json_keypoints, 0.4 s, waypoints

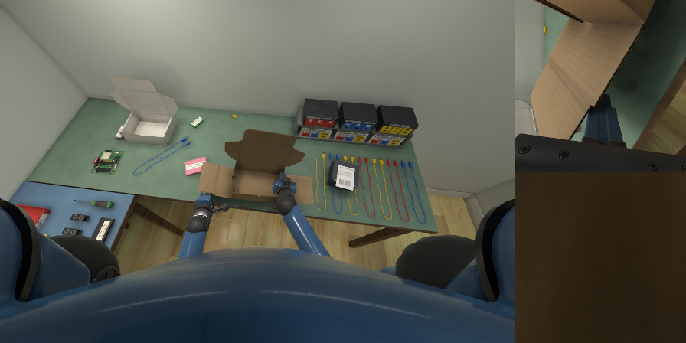R 510 -120 51, 83 -4 -55, 16 97 17, 6. L 434 210 42, 82 -1 -57, -57 1 -82, 0. Base. Head 0 62. Camera 94 0 881, 47 0 -88, 0 -100 0
{"right": {"points": [409.7, -115.6, 117.1, 507.5, -133.0, 48.5, 511.7, -107.2, 53.0]}, "left": {"points": [334.8, 211.8, 109.7, 428.1, 210.2, 33.6, 439.4, 210.0, 50.0]}, "base": [0.0, 0.0, 0.000], "head": [0.000, 1.080]}

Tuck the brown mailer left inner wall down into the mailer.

{"right": {"points": [409.9, -95.9, 109.2, 507.9, -124.5, 45.4, 511.1, -104.8, 44.6]}, "left": {"points": [323.8, 194.2, 151.1, 422.3, 192.0, 81.9, 432.4, 192.0, 99.3]}, "base": [-0.1, 0.0, 0.000]}
